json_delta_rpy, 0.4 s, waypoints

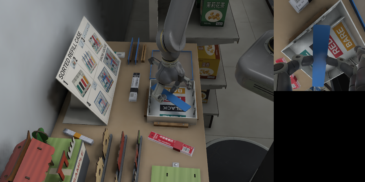R 377 220 75, 0 0 -100, -9 -100 0, 30, tips 0 -27 158, 30 101 173, 0 27 160, -30 101 173. Base. Camera -67 861 894, 49 -50 -71, -75 -66 -4

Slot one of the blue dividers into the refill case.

{"arm": {"position": {"x": 22.1, "y": -8.4, "z": 1.1}, "rotation": {"roll": -0.1, "pitch": 0.1, "yaw": 22.1}, "grip": 0.10, "thumb": {"thumb_x": 0.0, "thumb_y": 2.6, "thumb_z": -1.3}, "index": {"index_x": 0.0, "index_y": -0.4, "index_z": 0.2}, "middle": {"middle_x": 0.0, "middle_y": -4.4, "middle_z": -1.6}, "ring": {"ring_x": 0.0, "ring_y": -0.4, "ring_z": 0.2}}}
